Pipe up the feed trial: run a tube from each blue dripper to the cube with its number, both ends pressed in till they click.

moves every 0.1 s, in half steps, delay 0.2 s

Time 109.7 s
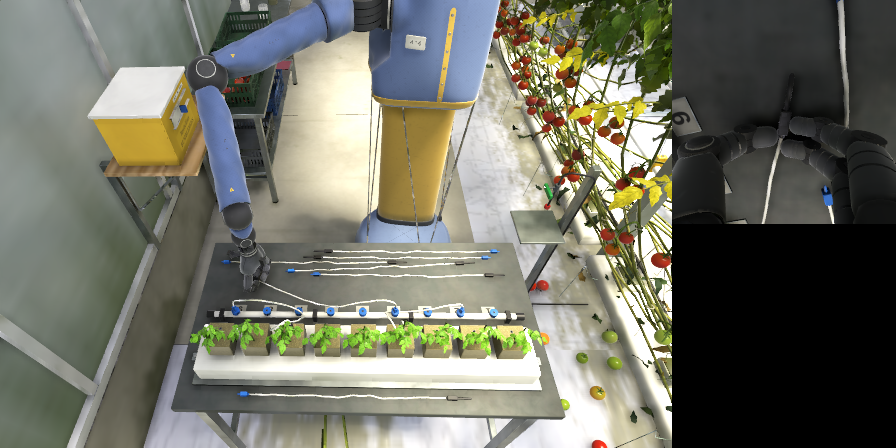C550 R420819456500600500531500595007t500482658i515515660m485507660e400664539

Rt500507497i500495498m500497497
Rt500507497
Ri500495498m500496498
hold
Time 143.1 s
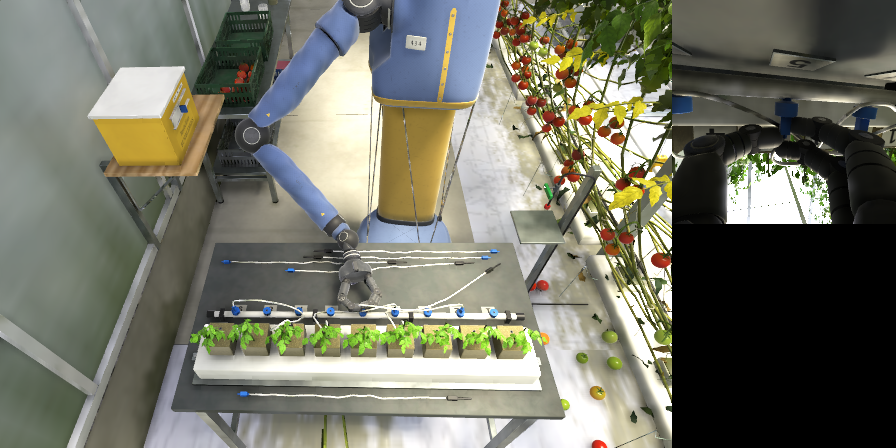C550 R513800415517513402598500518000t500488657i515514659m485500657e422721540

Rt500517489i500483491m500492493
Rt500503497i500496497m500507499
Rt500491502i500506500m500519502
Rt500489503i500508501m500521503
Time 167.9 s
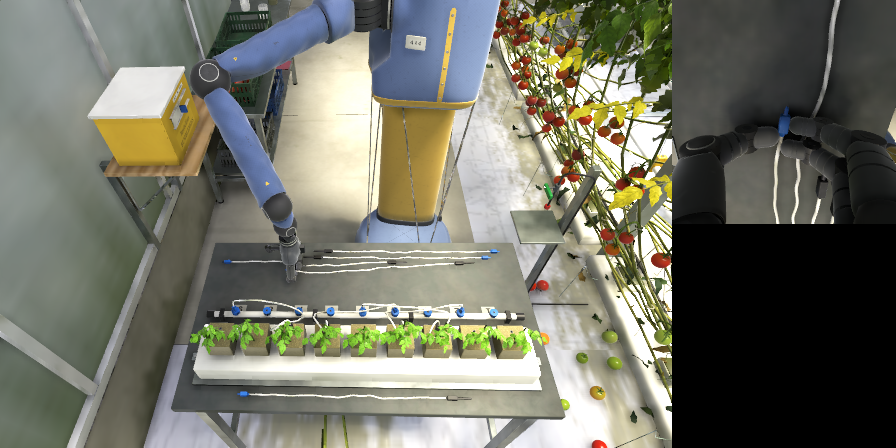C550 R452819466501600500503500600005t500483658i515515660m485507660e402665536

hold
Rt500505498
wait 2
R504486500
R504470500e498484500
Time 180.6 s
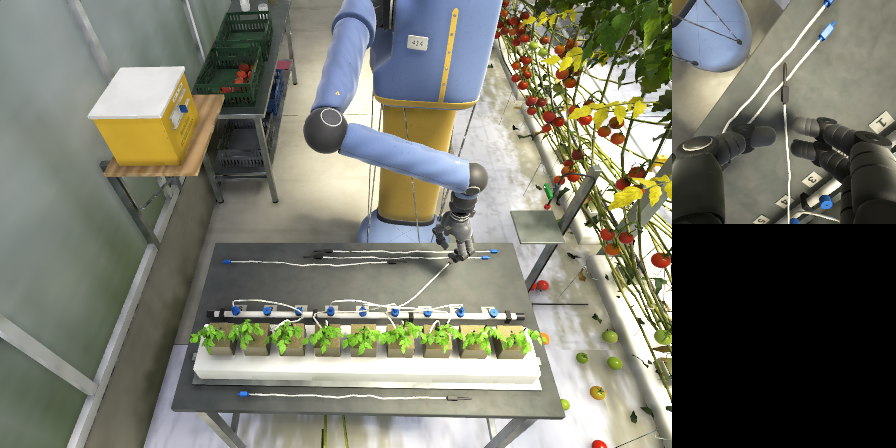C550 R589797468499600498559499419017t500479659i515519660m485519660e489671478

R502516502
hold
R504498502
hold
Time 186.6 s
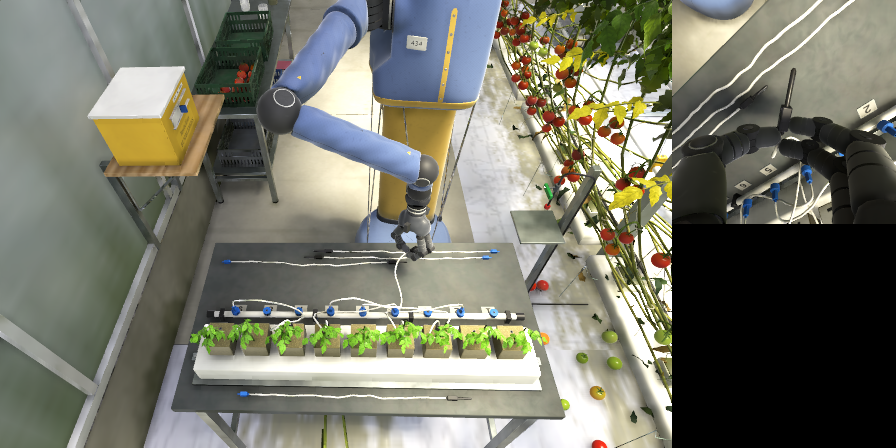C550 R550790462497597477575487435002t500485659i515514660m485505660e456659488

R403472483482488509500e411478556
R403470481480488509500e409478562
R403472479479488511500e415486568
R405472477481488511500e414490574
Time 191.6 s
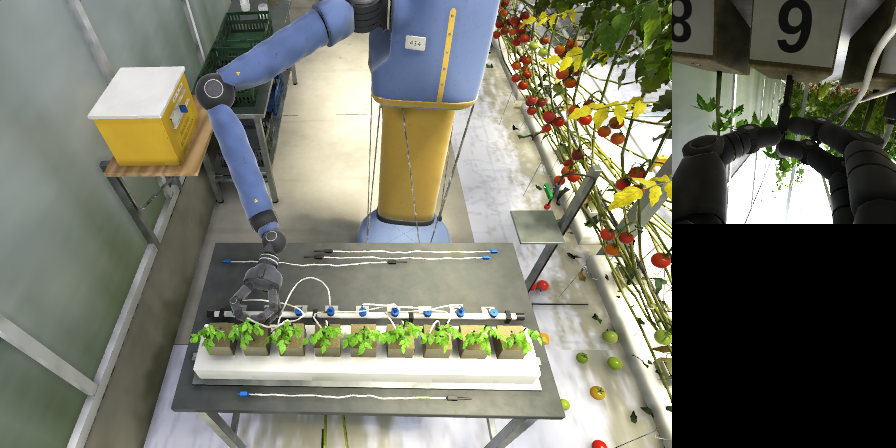C550 R433765387484512402599506484001t500485659i515513660m485504660e401679542

R504518510488502503500t500525482i500480488m500480486
R504524506492500502500t500524481i500479487m500480486
R502532506t500524482e521532483
R502534504
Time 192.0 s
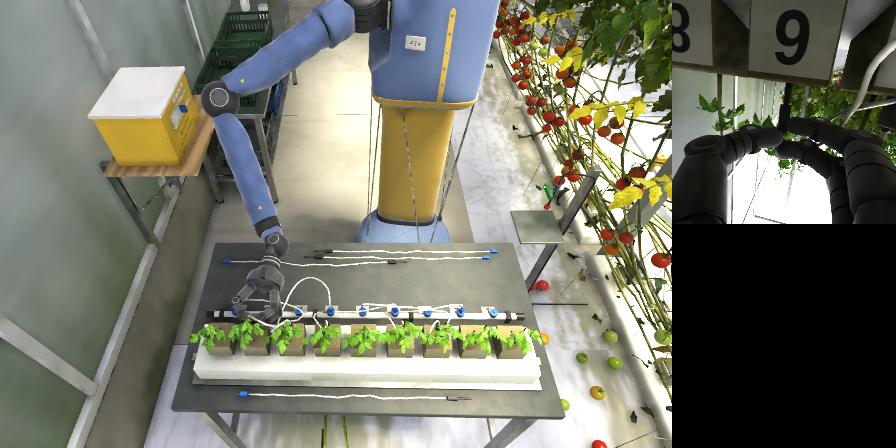C550 R433767388483503402598506483000t500488658i515512659m485502659e404686540

R502540502
R502538502i500479488
R502532504
R502534504
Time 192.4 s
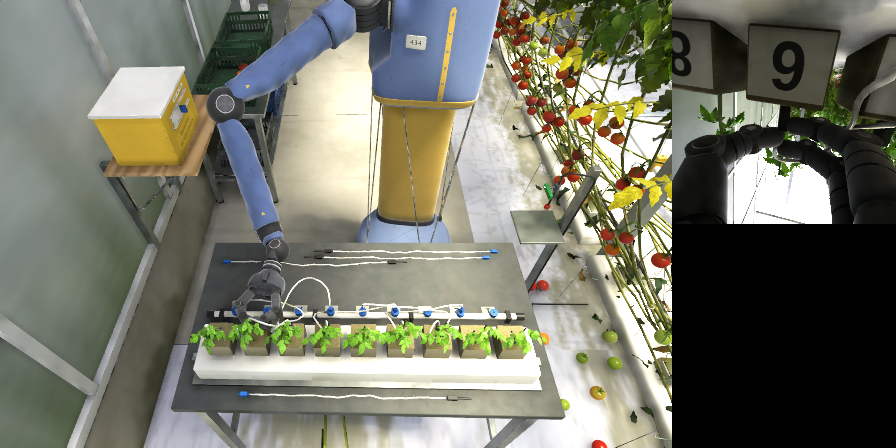C550 R434773389483502401598505483000t500488658i515512659m485502659e407691538

R502532504
R502518504
R502504504
R502500504
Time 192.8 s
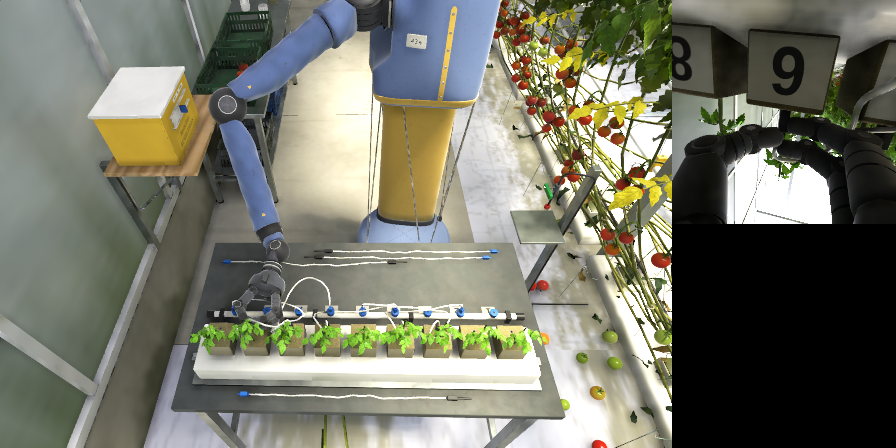C550 R433773389483501401598505483000t500488658i515512659m485502659e408691538

R502500504498500502500
hold
hold
hold
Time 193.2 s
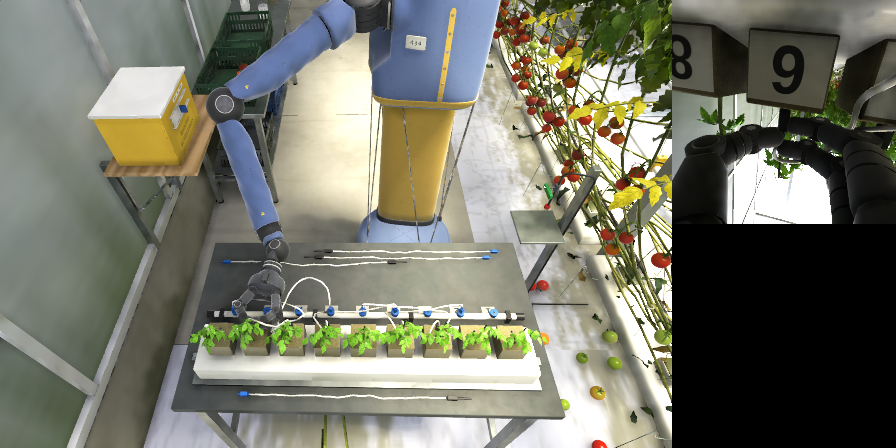C550 R434773389483502401598506483000t500488658i515512659m485502659e406691539

Rt500518487i500485491m500488490
Rt500503496i500498497m500504497
Rt500491501i500508500m500517500
Rt500488502i500510501m500520501
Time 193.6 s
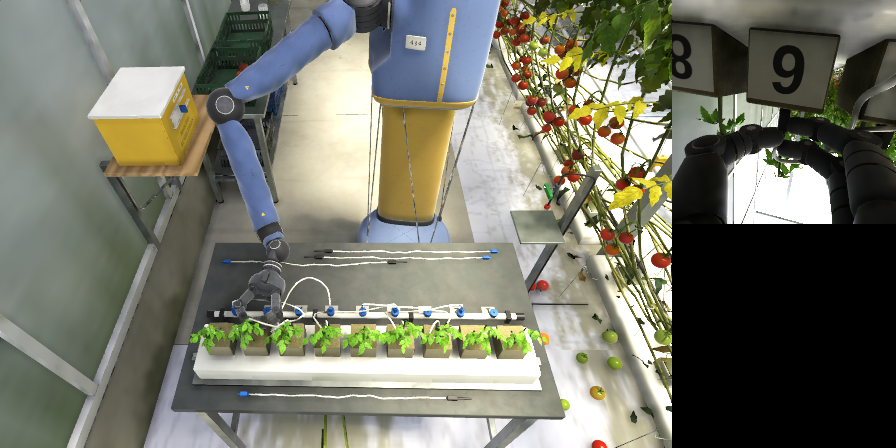C550 R434773389483502401598506483000t500488658i515512659m485503659e407691539

Rt500488502i500510501m500519502
R504496502t500493501i500506501m500508502
Rt500499500i500501501m500502501
Rm500498500
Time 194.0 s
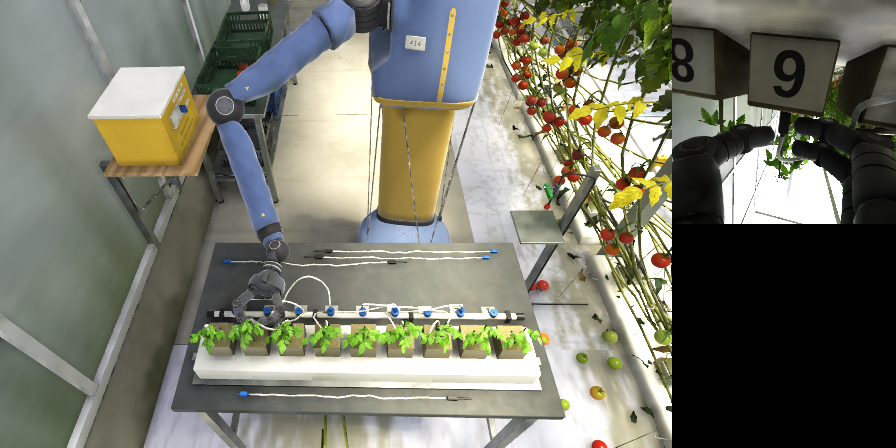C550 R433774389483502401598506483023t500476659i515522660m485522660e407691539

Re504498492
R504494504m500499500
R503492512
R503492522
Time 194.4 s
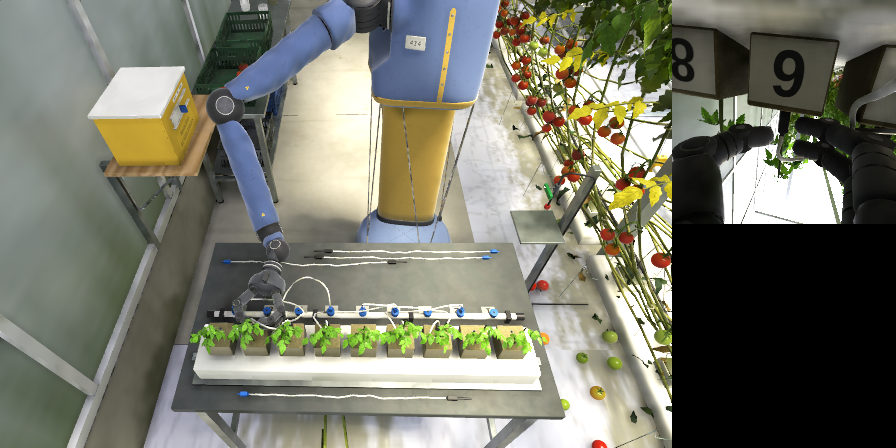C550 R434773389483502401598506483023t500476659i515522661m485522660e407691538

R505490530
R506492536
R502494548504500504500
R497492558510500508500t500503500i500497500m500497500e467492552
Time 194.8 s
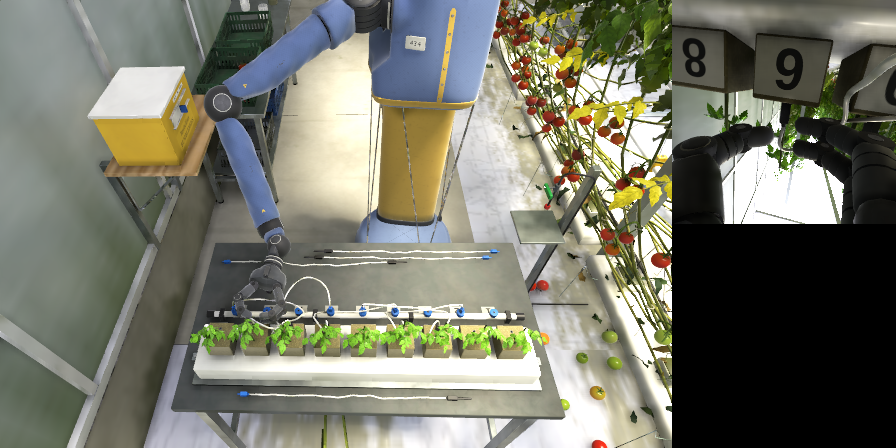C550 R434772394483502401598506483023t500476659i515522661m485522660e405689541

R493492562517498513500t500503498i500497498m500497499
R489494562525496519500t500502500i500498500m500498500
R487496553529496521500t500503498i500496498m500497498
R488500549531494522500t500501501i500500501m500500501
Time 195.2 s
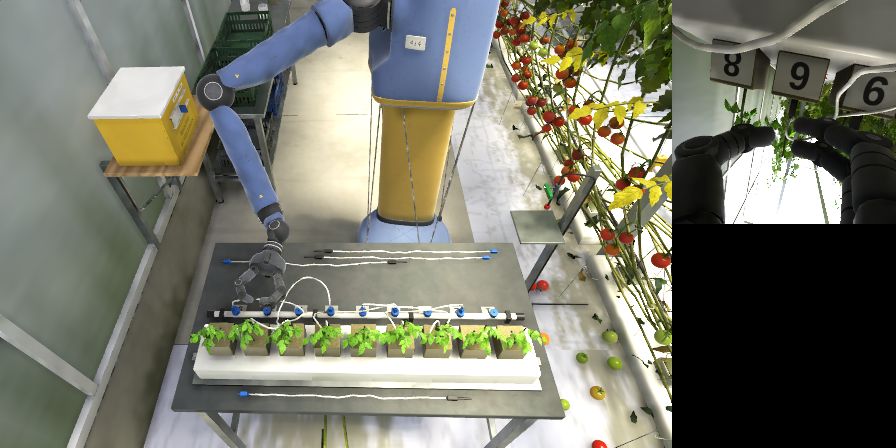C550 R433772407483511402598515485018t500479658i515519660m485520660e398686552

R486500545531492522500t500502499i500498499m500497499
R482500547531492522500t500499501i500501501m500501501
R480502547529490519500e473468559
R478502545531490520500e475470561
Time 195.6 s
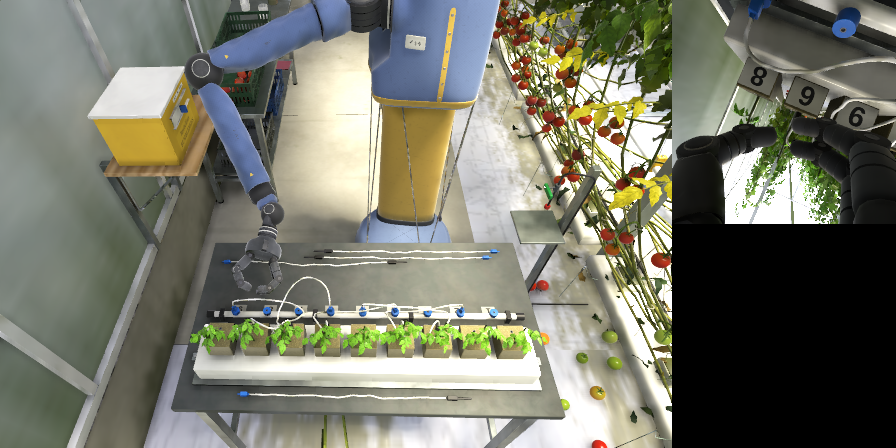C550 R429773418484529406594535495015t500481658i515518660m485518660e389674563

R476504545531488520500e480462549
R478504543531488520500
R476504541531486518500
R478504541531484516500
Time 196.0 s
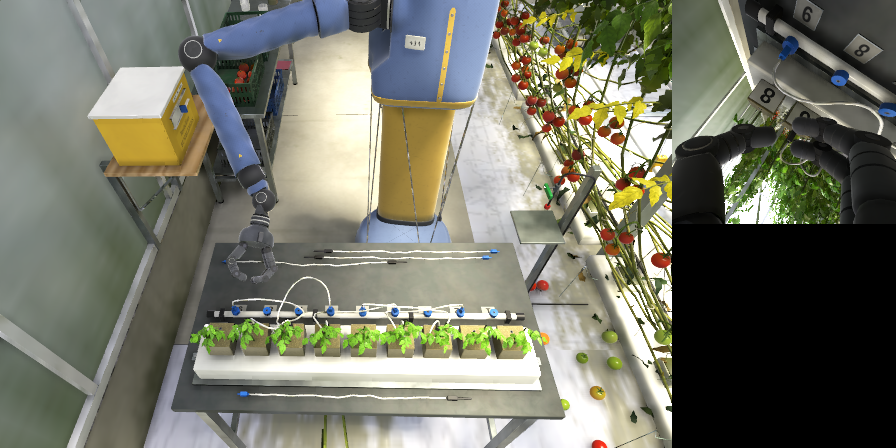C550 R423775428485547413587548511017t500480658i515519660m485519660e384666575

R474504541529484517500
R474506541529484517500
R476508541531484514500
R476506539531482514500
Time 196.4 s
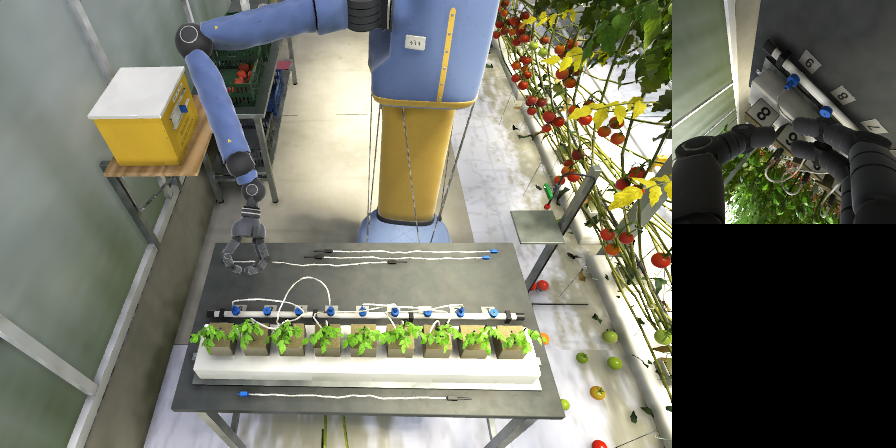C550 R417777437487563424577555533017t500479659i515519660m485519660e381659583

R476504539529480513500
R476506539529480513500e500478494
R474508539529480511500e501476488
R474506537530478509500e503484488
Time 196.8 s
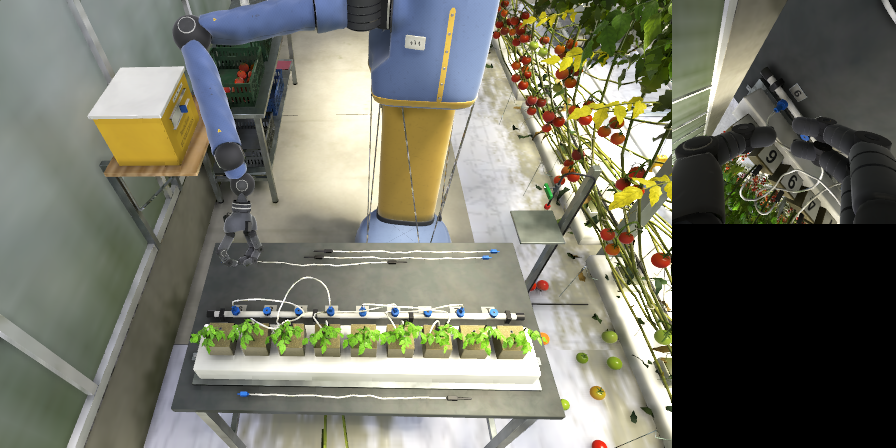C550 R412780447490577437564553555017t500479659i515519660m485519660e380654587

R476508539530476509500e503488486
R476508537528476509500e503486480
R476510537528476507500e503492478
R476508535528476507500
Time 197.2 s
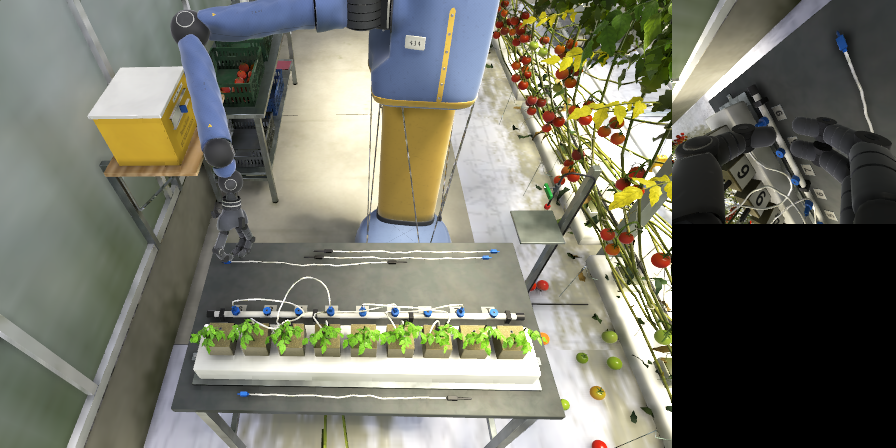C550 R405783456493588454548544576017t500479659i515519660m485519660e380650586

R476512537528476505500
R476512537528474503500
R478514537528474503500
R478518535528474501500
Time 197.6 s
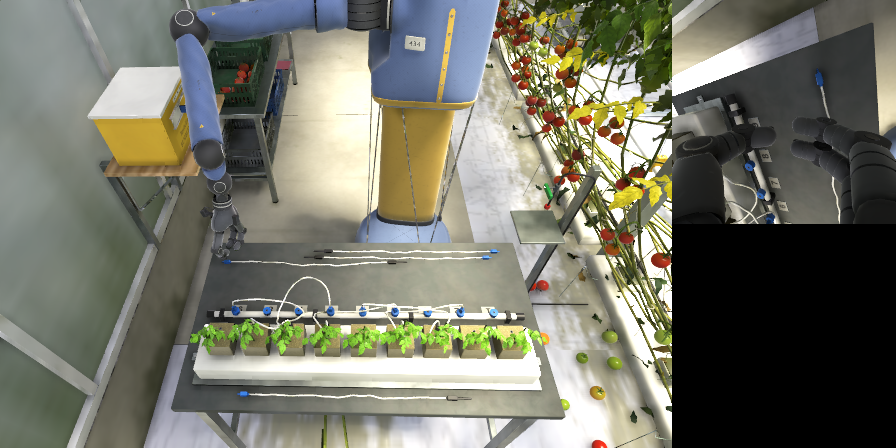C550 R399786465496596471531529591017t500479659i515519660m485519660e381648583

R476524533528474499500
R478532531526474499500
R483544525520480501500
R489552519514486501500
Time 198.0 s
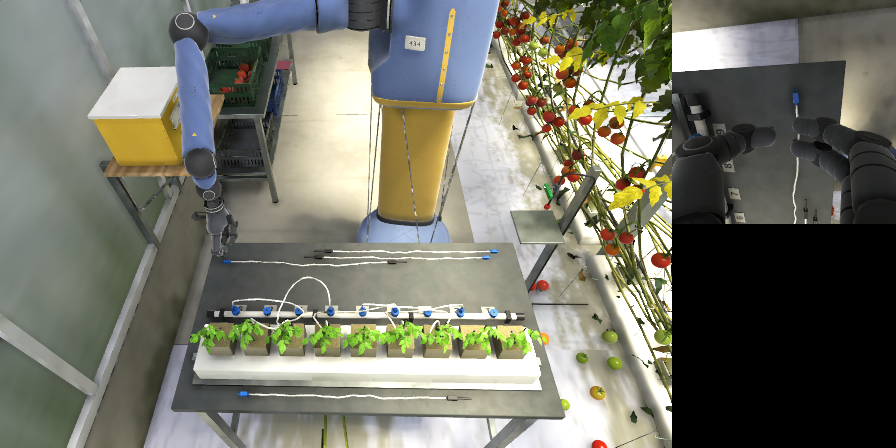C550 R394791473499600491511509599017t500479659i515519660m485519660e383647575

R495548512508492500500e509554478
R500540506502498500500
R500524506
R502504502
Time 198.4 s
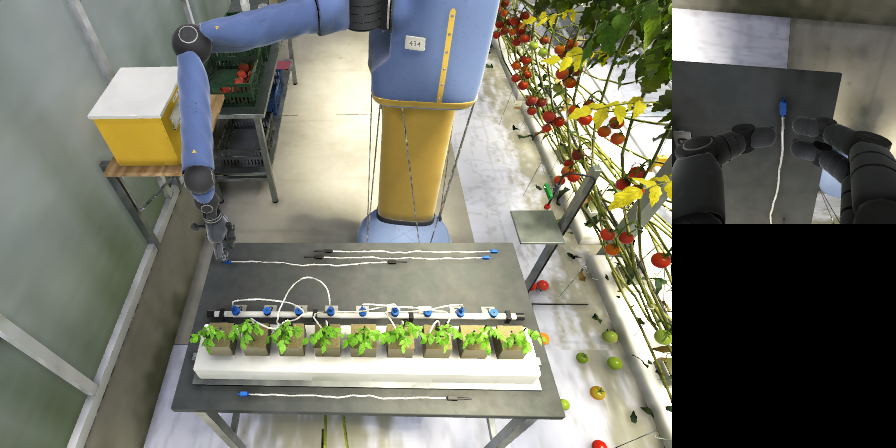C550 R391802477500600500501500600017t500479659i515519660m485519660e385652567

R504496500
hold
hold
hold
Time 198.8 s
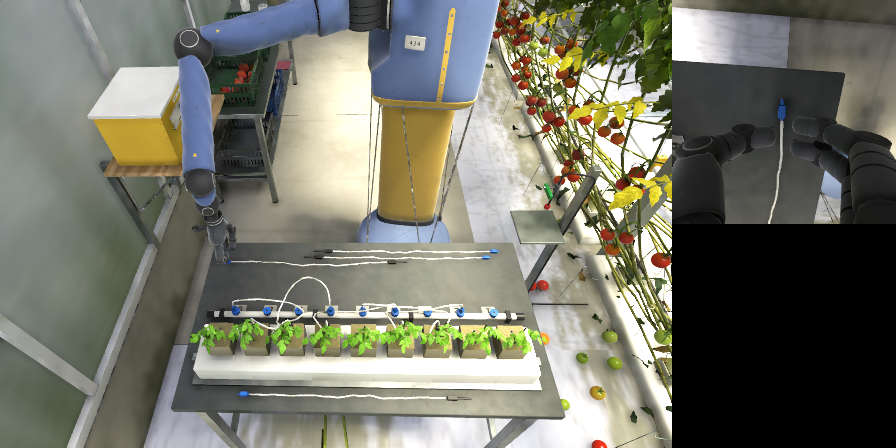C550 R391805477500600500502500600017t500479659i515519660m485519660e386656567

hold
R502518500500498500500
R504540498500496500500
R504542496500494500500
R502534498
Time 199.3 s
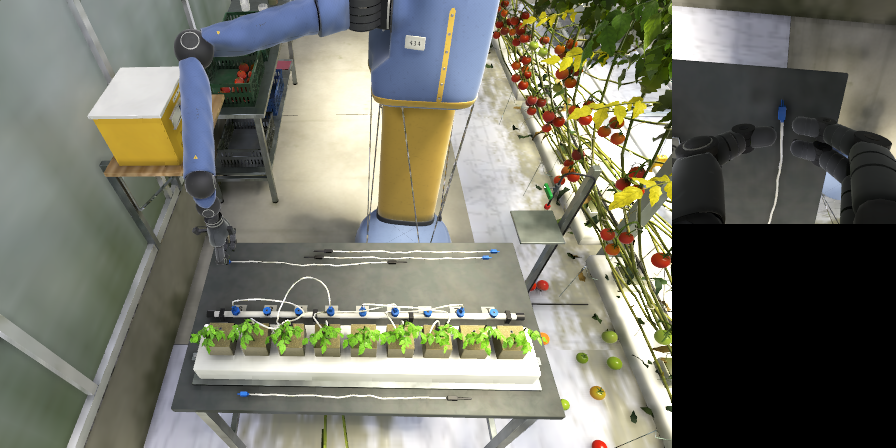C550 R391808477501600500500500600017t500479659i515519660m485519660e386656566

R502526502498498502500
R502520502
R502516502
R502512500
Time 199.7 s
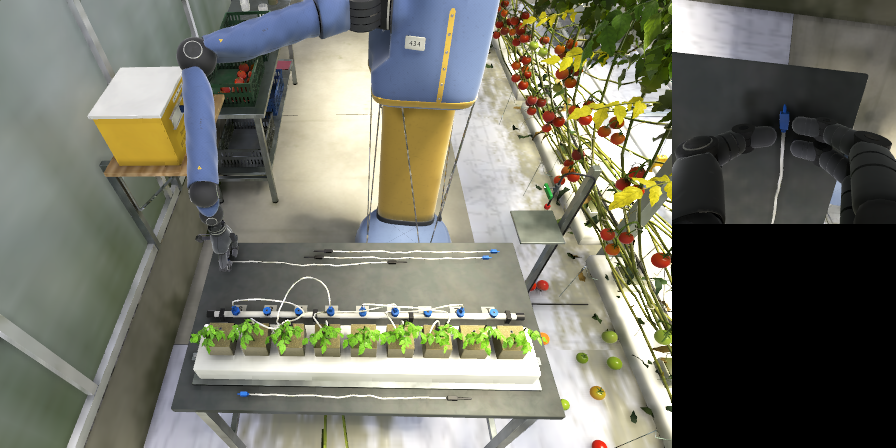C550 R392817476500600500498500600017t500479659i515519660m485519660e388661563

R504506500500500500500
hold
R502500502t500505500i500495500m500495500
hold
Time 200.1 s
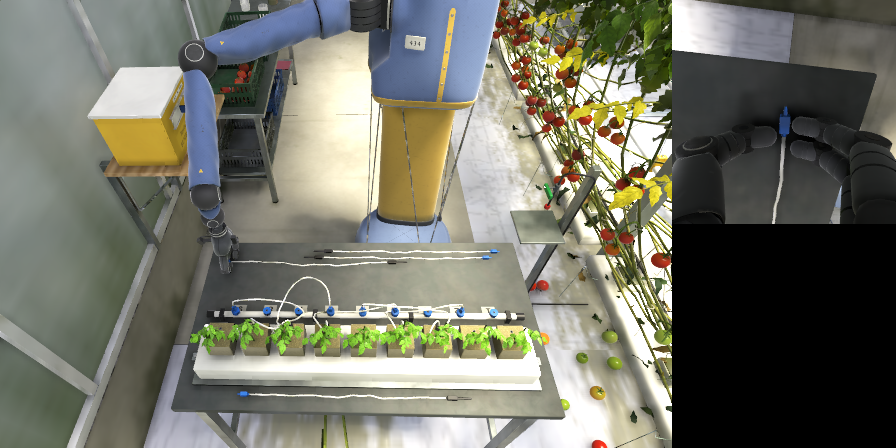C550 R392819476500600500498500600017t500480658i515518660m485519660e388662561

hold
Rt500503500i500496500m500496500
Rt500498501i500501501m500496501
Rm500496500
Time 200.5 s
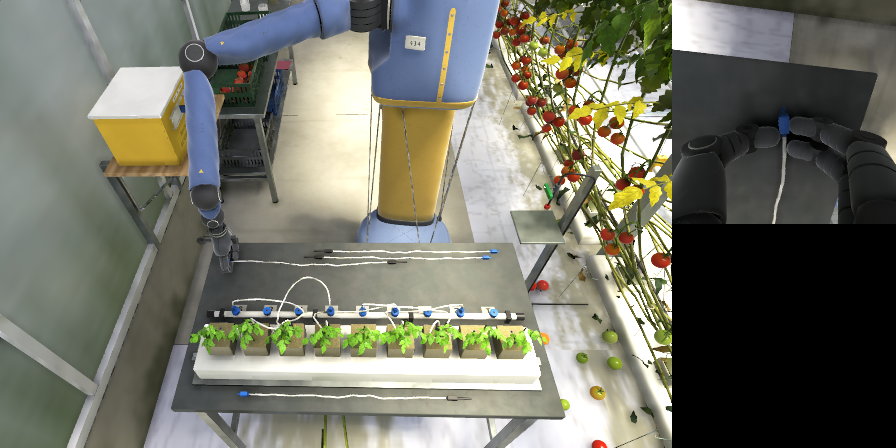C550 R392819476500600500498500600008t500484658i515515660m485514659e388662561

Rm500495500
Ri500501500m500495500
Rt500499500
Rm500495500
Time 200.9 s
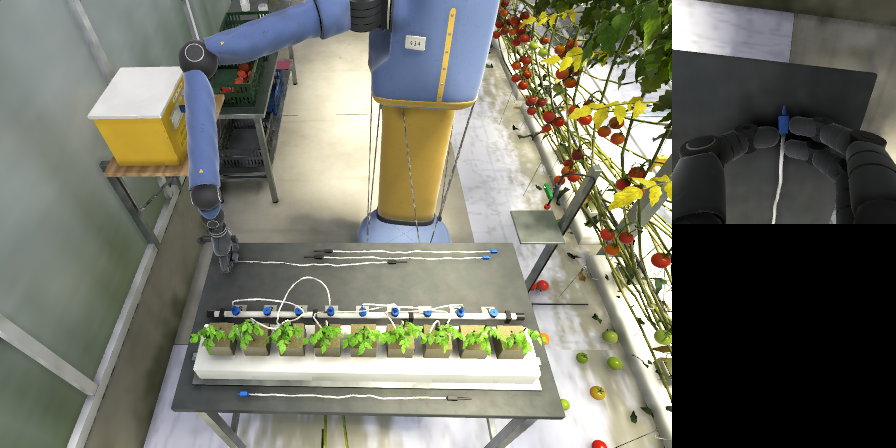C550 R392819476500600500498500600007t500483658i515515660m485510660e388662561

Rm500495500
hold
Rt500502500i500499500m500501500
Rt500505499i500497499m500499499
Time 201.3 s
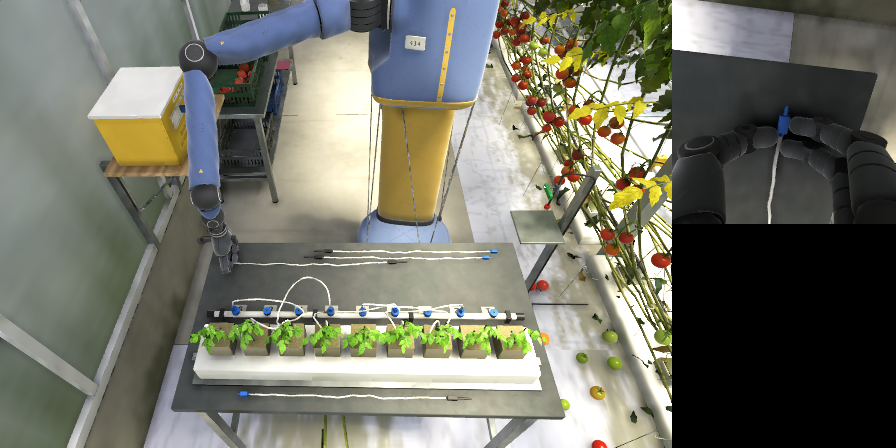C550 R392819476500600500498500600006t500482658i515515659m485506660e388662561

Rt500507497i500496498m500498498
Ri500495498m500496498
hold
Rt500505498
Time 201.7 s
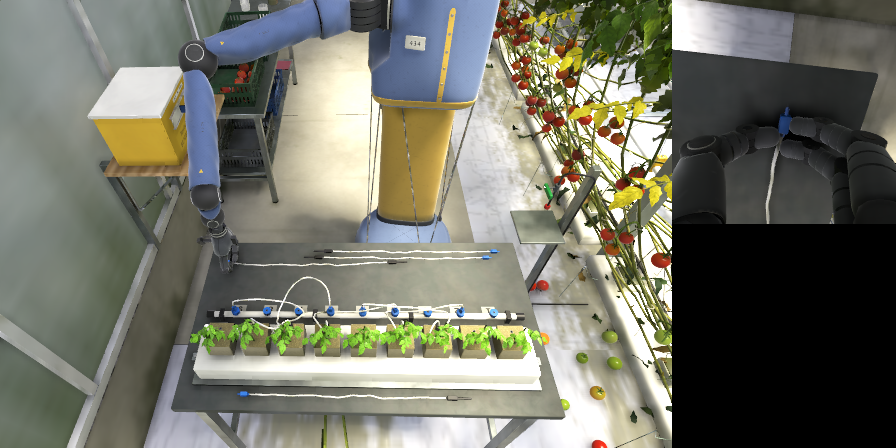C550 R392819476500600500498500600004t500484658i515515659m485506659e388662561

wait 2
R502484502
R504466502
R512452501t500504499i500496499m500498499e496482510
R520444495496504500500t500502500i500497500m500499500e493478514
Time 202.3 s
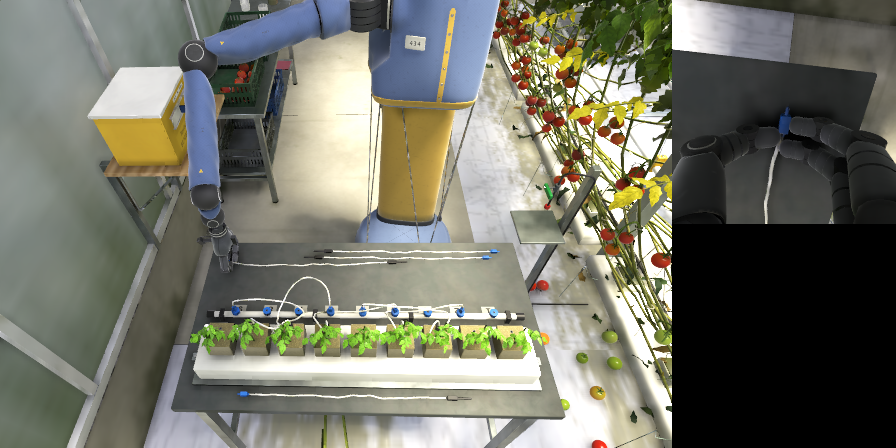C550 R392818476500600500498500600003t500485658i515515659m485505659e388662562

R530440491490512500500i500497499e489478527
R539440488482520501500m500498499
R543450486478524501500t500503499
R545460486476528499500i500496499
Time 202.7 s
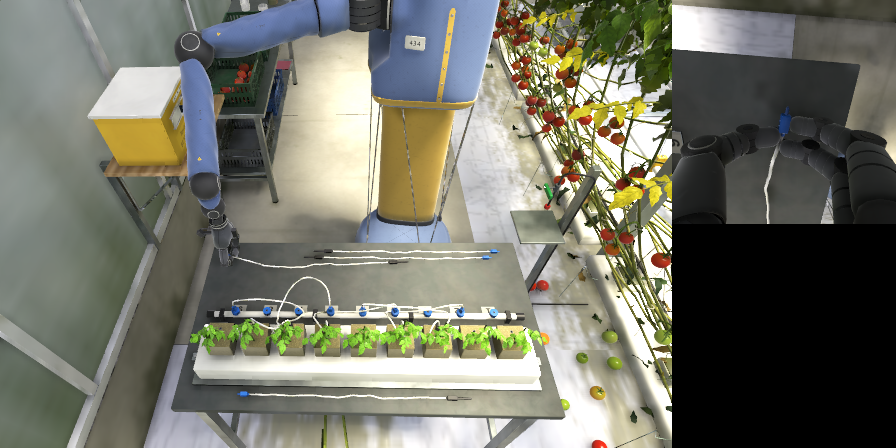C550 R395807475500600496502504600004t500484659i515515661m485506660e386657567

R545466482474528497500t500504498i500495498m500497498
R547472482474526495500t500505498
R549474482474526493500t500505497m500496498
R549478482474526493500t500506497i500494497m500495498
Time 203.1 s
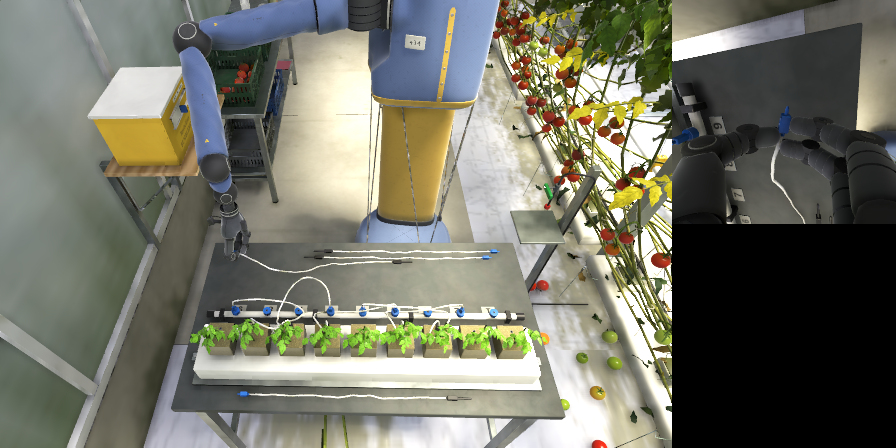C550 R405798470497598478522522595004t500484659i515515661m485506660e382655579

R551480480472526493500t500506497
R551482480472524491500
R549484478472524491500i500493497e497510516
R549484478473524489500t500506497e500508508
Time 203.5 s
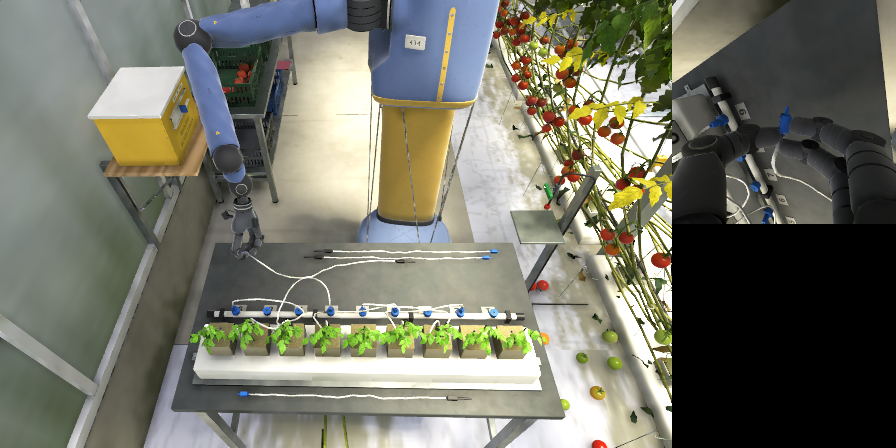C550 R416793465496592461542537583002t500485658i515515661m485505660e381657586

R551486477473522487500e500514508
R549488476473522487500
R549488476473522487500
R549488474473520485500
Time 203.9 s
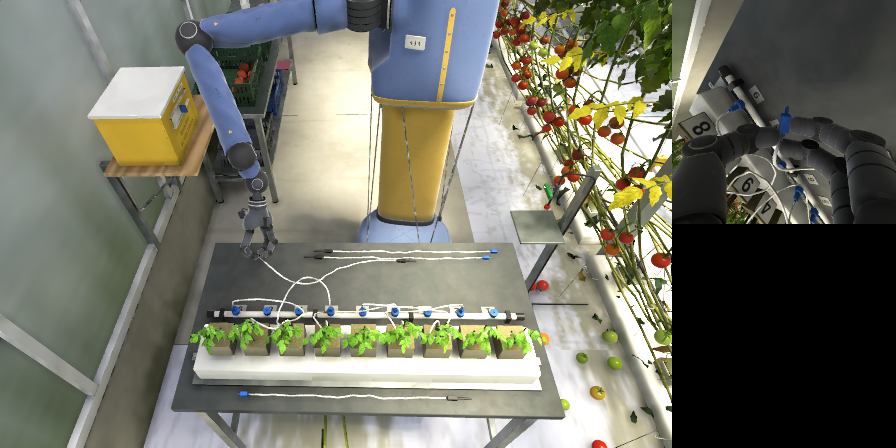C550 R426790460495583444560548564002t500485658i515515660m485505660e380659588

R549488472471518483500
R548488470471518483500
R546490470471518483500
R546490466471516483500e512536469
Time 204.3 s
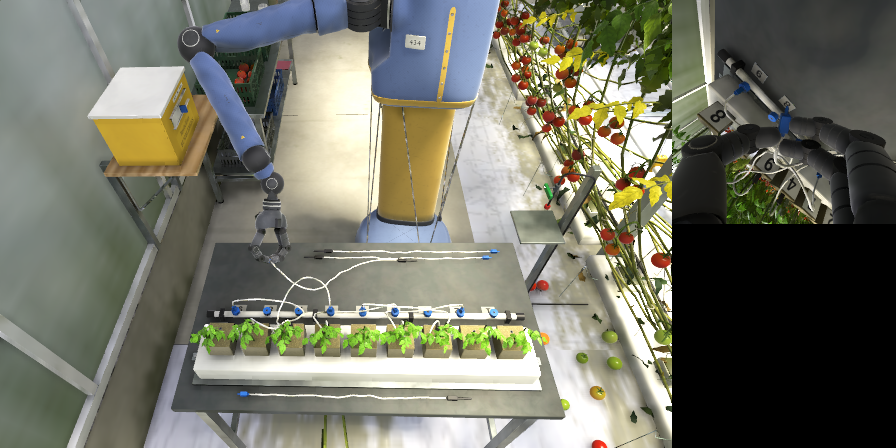C550 R437787453493571430575550543002t500485658i515515661m485505660e381665587

R544490464471514481500
R540490462471514481500
R538492462471514481500
R538494458471512479500
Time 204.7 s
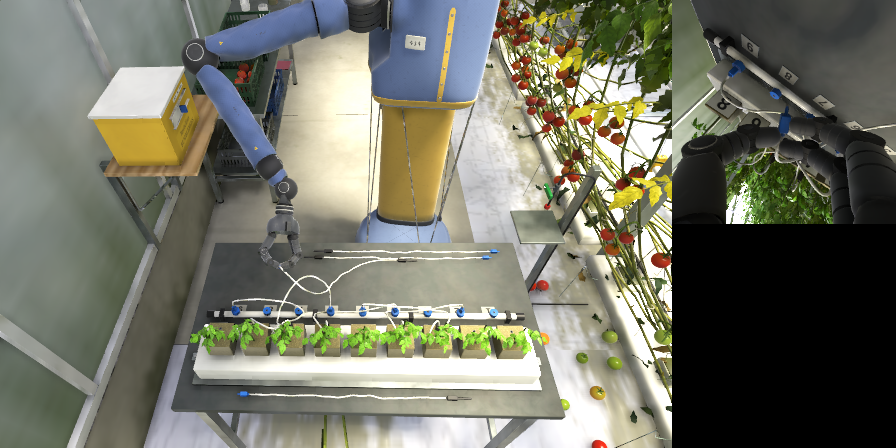C550 R446785445492556418587545522002t500485658i515515661m485505660e384672580

R534498456469512478500
R532502454469510478500
R528506453471508479500e539564448
R524510451471508479500e545566444
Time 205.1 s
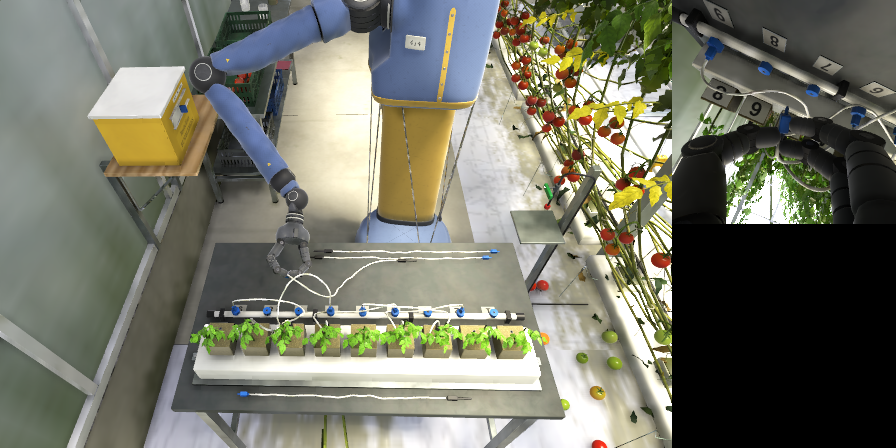C550 R454784435491539408595532504002t500485658i515515661m485505660e389684571

R521520447473506481500
R516530451479504483500
R512532461487504489500
R505532474492502496500
